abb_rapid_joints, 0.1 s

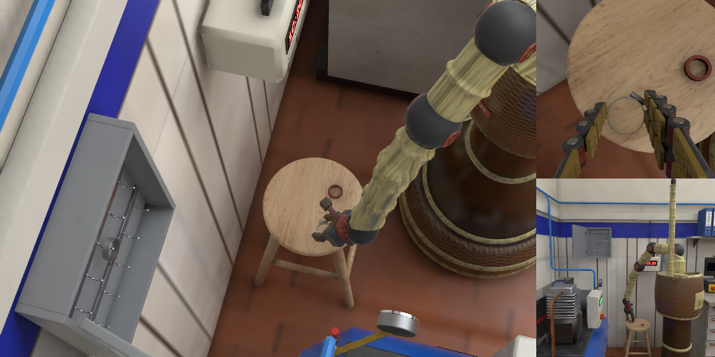R joints -7 85 46 33 -65 27 -36, 589 -47 515, 12 -40 -91, -97 -25 -1, 46. Torso joints 379. Camera 948 515 2594, -13 -34 -93, -86 50 -6
MoveAbsJ [-7.0,84.8,45.7,32.6,-64.7,27.2,-36.4], vmax, fine, tool0;
g_MoveTo 46.0;
Set_torso [378.6];

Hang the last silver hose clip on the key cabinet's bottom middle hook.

MoveAbsJ [-6.9,81.8,46.9,34.6,-64.6,27.4,-36.4], vmax, fine, tool0;
g_MoveTo 36.4;
